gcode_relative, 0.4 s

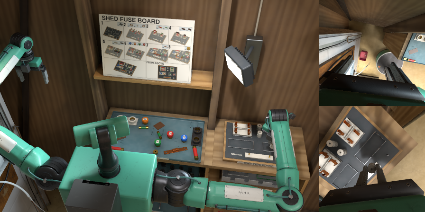R 458 -661 106, 15 -11 -98, -63 -77 -1, 23. L 499 476 342, 0 0 -100, 0 -100 0, 110. Base. Camera -673 -312 1387, 71 12 -69, 15 -99 -2

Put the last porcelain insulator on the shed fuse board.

T1 G91 G1 X-21.3 Y-50.0 Z-25.1 A0.1 B0.2 C-1.3 S0.0
T2 G91 G1 X0.1 Y-0.3 Z0.1
